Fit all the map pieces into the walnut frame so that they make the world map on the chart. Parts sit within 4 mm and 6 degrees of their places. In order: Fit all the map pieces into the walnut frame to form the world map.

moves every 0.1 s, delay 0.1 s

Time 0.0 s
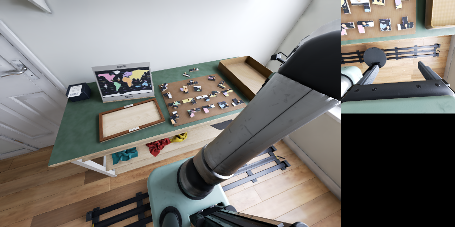C553 R618601352500600500596500529110e556523288

hold
B500496500
B500487500
B500474500
B500461500
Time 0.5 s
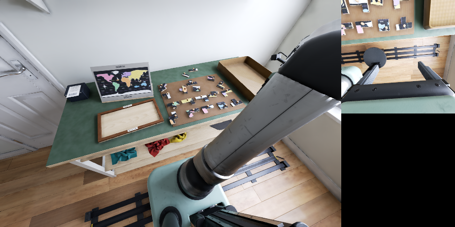C553 R618601352500600500596500529110e556523288

B500451500
B500445499
B500441499
B500439500
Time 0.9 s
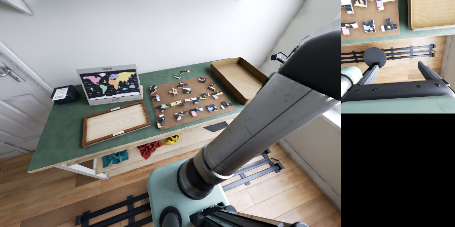C553 R618601352500600500596500529110e556523288

B500440500
B500444500
B500452500
B500462500
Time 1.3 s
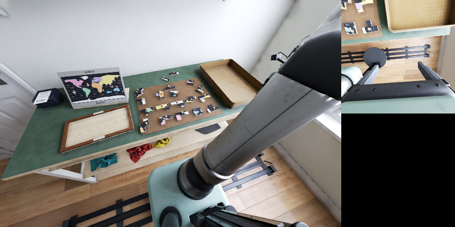C553 R618601352500600500596500529110e556524288

B501473500
B501485500
hold
hold
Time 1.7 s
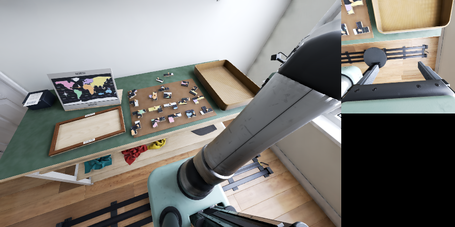C553 R618601352500600500596500529110e556524288

hold
hold
hold
hold
R492504509500494500460
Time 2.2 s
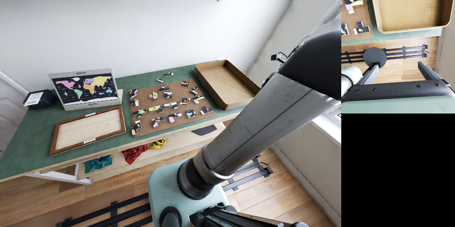C553 R618601352500600500596500529110e556523288

R482509518500487500460
R473513527500485500460
R468515533500485500460
R466517536500485500468
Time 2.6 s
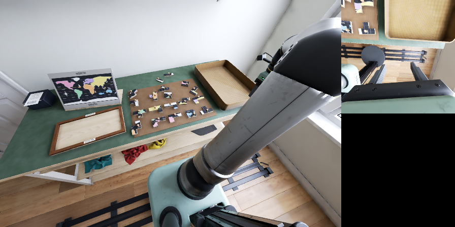C553 R609605361500600500589500547054e555524291

R466518536500485500500
R465517535500486500500
R465517536500486500500
R465517536501485500500
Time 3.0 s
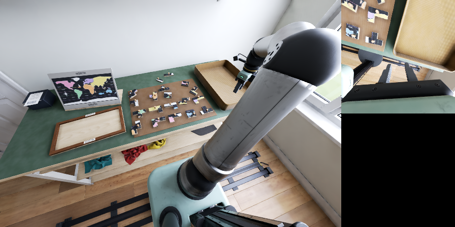C553 R592614379500600499574500568036e556527301

R466517536501485500500
R466516535500485500500
R465517535500485500500
R465517536501486500500e503516527
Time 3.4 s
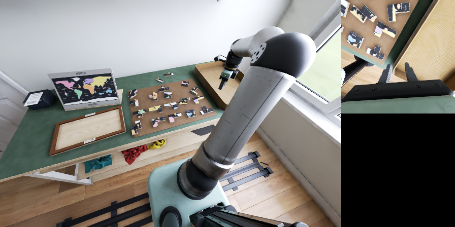C553 R576622395500600499556500583036e557533312

R466517536501486500500
R466517535500485500500
R465517535500485500500
R466517536501486500500
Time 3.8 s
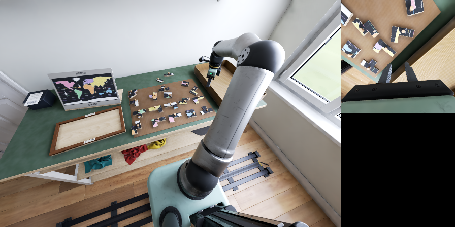C553 R560629411500600499535500594036e556542326

R466517536501486500500
R465517535500485500500
R465517535500485500500
R466517535500485500500
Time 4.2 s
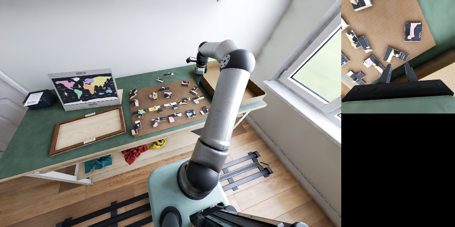C553 R545637427500600499513501599036e551555340

R467517534501486500500
R474513527501488500500
R484509517501490500500
R493508508500494500500
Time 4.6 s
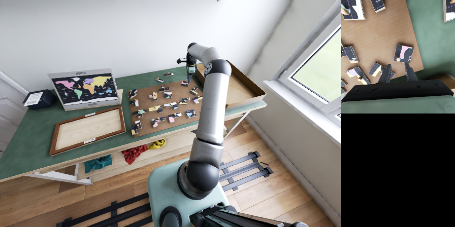C553 R534643439500600500494500600036e544567351

R498509503500498500500
R500507501
R501504499
hold
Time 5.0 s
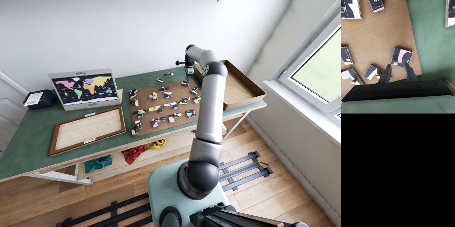C553 R533646440500600500492500600036e544569352

R500500500
hold
hold
R500505498
R500510496
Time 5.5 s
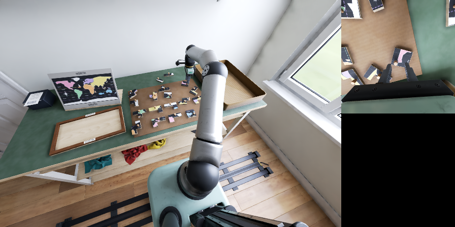C553 R533647439500600500492500600036e544569352

R500511497
R500510499
hold
hold
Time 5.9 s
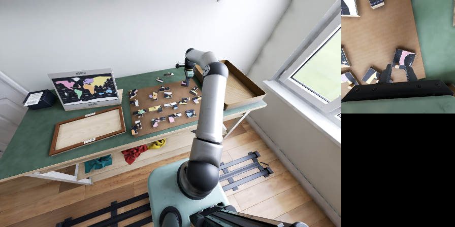C553 R533651438500600500492500600036e545569352

R500500500500500500464
hold
hold
hold
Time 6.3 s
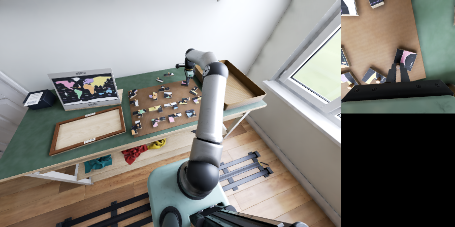C553 R533651439500600500492500600010e545570352

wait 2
R500488501
R498476500500501500500
R490474494500508500500
R480479489500515500500
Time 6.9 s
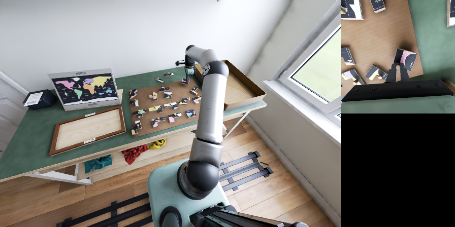C553 R531643438500600500498500600010e543566350

R470486484500517500500
R463492480500518500500e488478488
R460495478500518500500
R460496478500518500500
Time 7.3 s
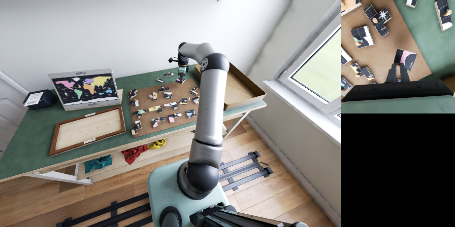C553 R518639431500600500522500598010e539558346

R459498478500518501500
R459498478499518501500
R459498479499518500500
R460498479500518500500
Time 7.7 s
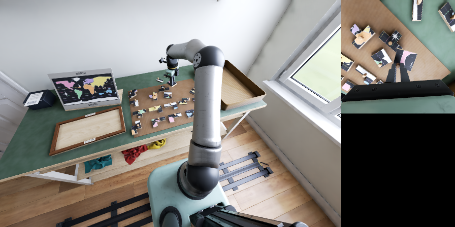C553 R497638420500600500551500586010e528549340

R460498478500518500500
R460498478500518500500
R459499479500518500500
R459499478500518500500
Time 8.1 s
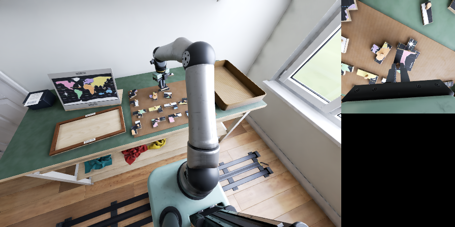C553 R481637411500600500571500571010e521546336

R459499478500518500500
R460499478500518500500
R460499479500518501500
R459500479500518501500
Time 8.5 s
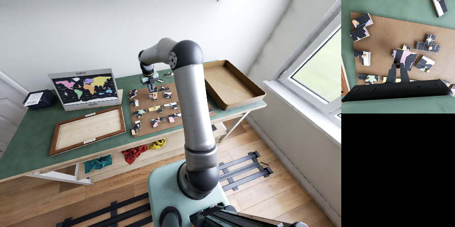C553 R461637400500600500589500545010e508543331

R459500478499518500500
R459500478499518500500
R460500479500518500500e480503493
R460500478500518500500
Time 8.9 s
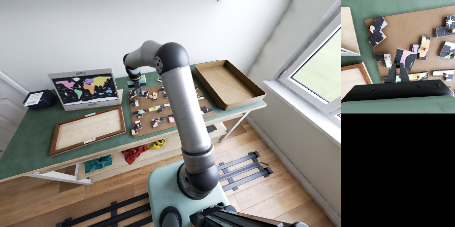C553 R442637391500600500598500518010e498543328

R460501478500518500500
R459501478500518500500
R459501478500518500500
R460501478500518500500
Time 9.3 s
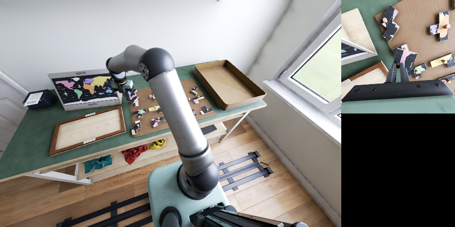C553 R424637381500600500599500490010e486546324

R460502479501518500500
R459502479501518501500
R459502478500518501500
R460502478500518500500
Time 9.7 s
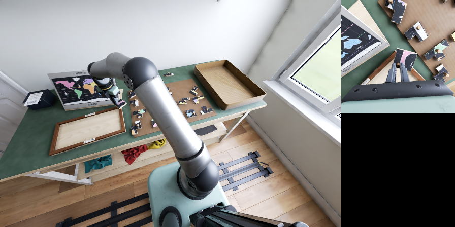C553 R408638372500600500594500466010e478549321

R459502478500518500500
R460502478500517500500
R460501479500518500500
R461500480500518501500
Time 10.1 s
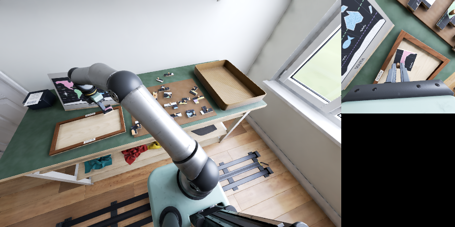C553 R388638361500600500579500438010e462559315

R470499484500515501500
R481499490500512500500
R491500495500507500500
R497500498
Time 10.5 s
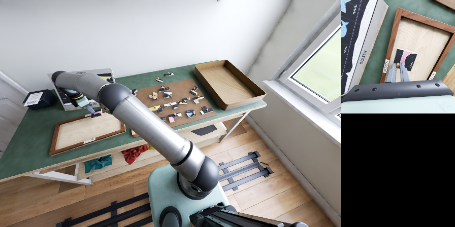C553 R378638356500600500566500425010e456565312

hold
R500500500500500500500
B500502500
B499508500
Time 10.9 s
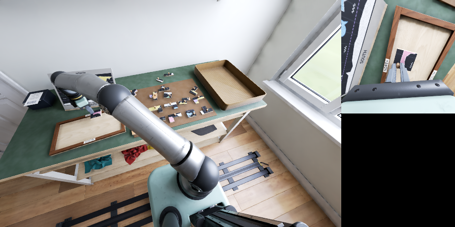C553 R378638356500600500566500425010e456565312

B499520500
B501534500
B500546500
B499554500
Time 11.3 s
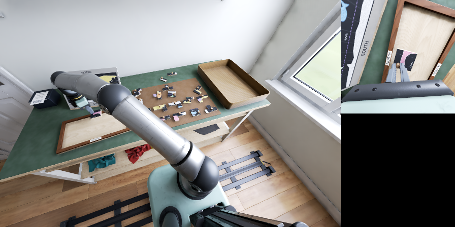C553 R378638356500600500566500425010e456565312

B500558500
B500559500
B500555500
B500547500
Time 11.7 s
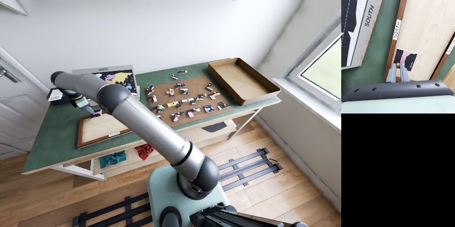C553 R378638356500600500566500425010e456565312

B500537500
B500525500
B500511500
hold
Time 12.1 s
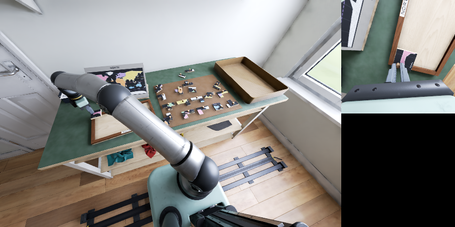C553 R378638356500600500566500425010e456565312

hold
hold
hold
hold
R503509501
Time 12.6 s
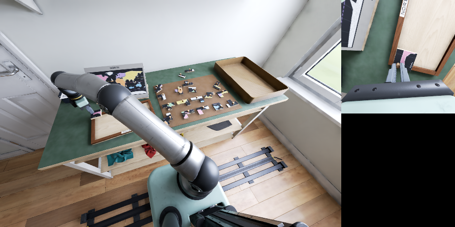C553 R378638356500600500566500425010e456565312

R505517502
R503517502
R501513501
R500508500
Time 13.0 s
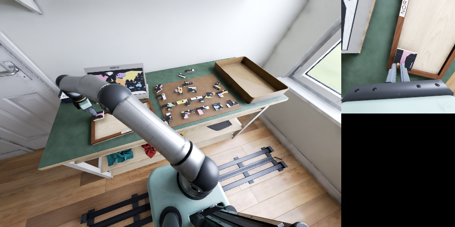C553 R379644357500600500566500425010e456566313

R500504500
hold
hold
hold
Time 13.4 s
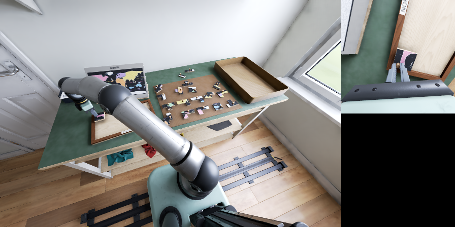C553 R379646357500600500566500425010e456566313

hold
hold
R501500500
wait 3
R498503498
R496506496
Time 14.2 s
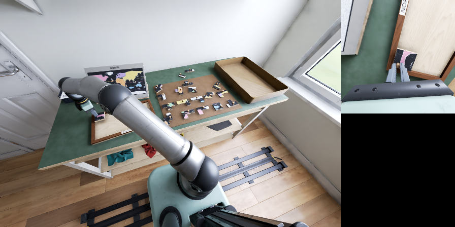C553 R379646356500600500566500425010e456566313

R497507497
R499506500
R499505501
R499504501
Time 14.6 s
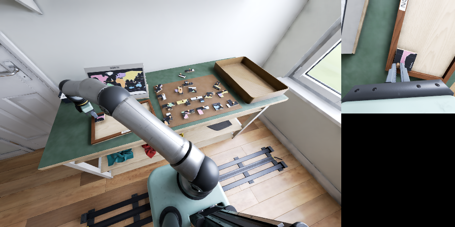C553 R379649356500600500566500425010e455567313

R499503500
hold
hold
R500500500500500500510
R500500500500500500509
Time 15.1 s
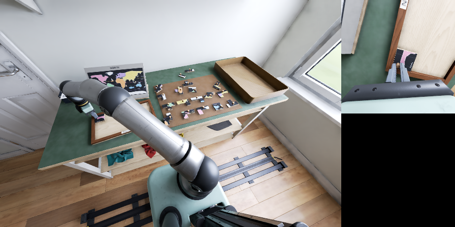C553 R378650356500600500566500425010e454568313

hold
hold
R500498500
R500488500
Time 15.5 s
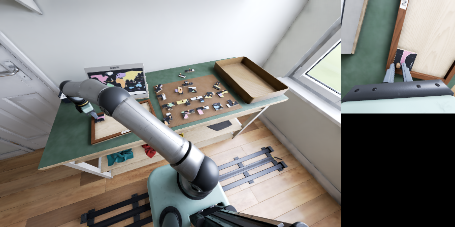C553 R378650356500600500566500425019e454568313

R502479500500500500509
R513479501500496500500
R525485503500492500500
R539491505500491500500
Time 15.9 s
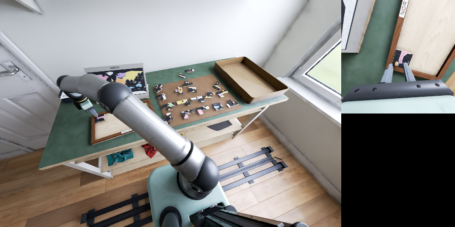C553 R384642357500600500570500429028e460560312

R548495506500491500500
R553496506500491500500
R553497505499491499500
R553498506499490499500
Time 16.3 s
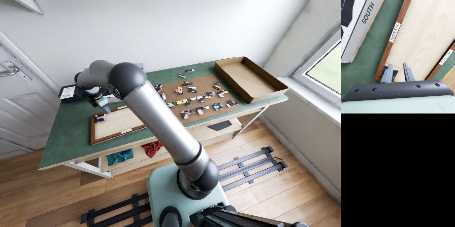C553 R407640359500600500580500440028e475544311

R552498507500490500500
R552498506500491500500
R553498505500491499500
R553498506500491499500
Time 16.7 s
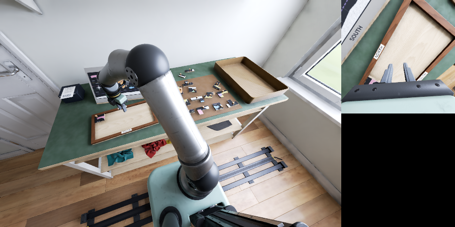C553 R430639362500600500588500452028e489535310

R553498506500491500500
R552499506500491500500
R552500506500491499500
R553500506499490499500
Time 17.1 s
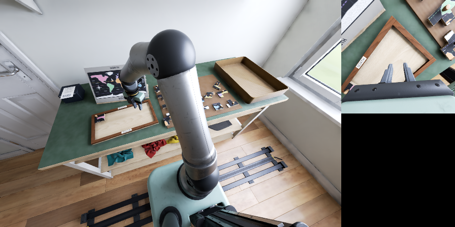C553 R454639364500600501594501465028e502528307

R553499507499490500500
R553500506500491500500
R553500506500491499500
R553500506500491499500
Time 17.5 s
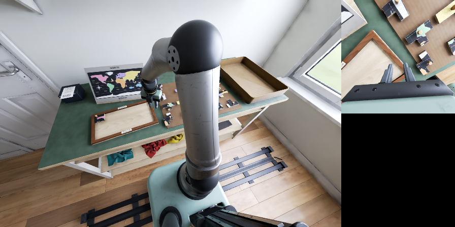C553 R478639367500600500598500480028e512525304

R553501506500491500500
R552501506500490500500
R552501506500490499500
R553502506500491499500
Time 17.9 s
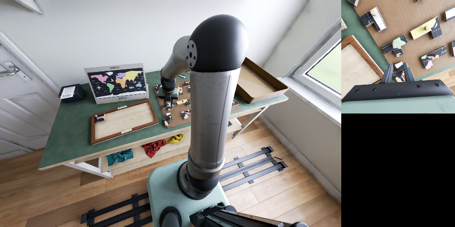C553 R502639369500600500600500495028e520523302

R553502506500491500500
R553502506500491500500
R553502506500491499500
R552503506500490499500e519502506
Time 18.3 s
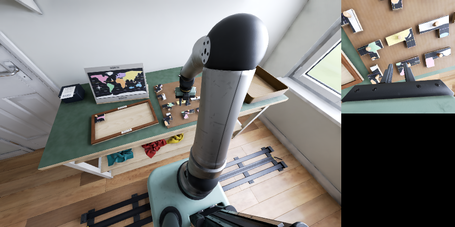C553 R526640372500600500600500509028e527523303

R552503506500490500500
R553502507500491500500
R550503506500491499500
R539503504500492499500
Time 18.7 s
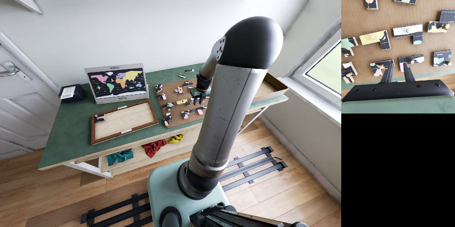C553 R549641375500600500597500524028e536525306

R525503502500494500500
R512506502500496500500
R504508501
R500507500
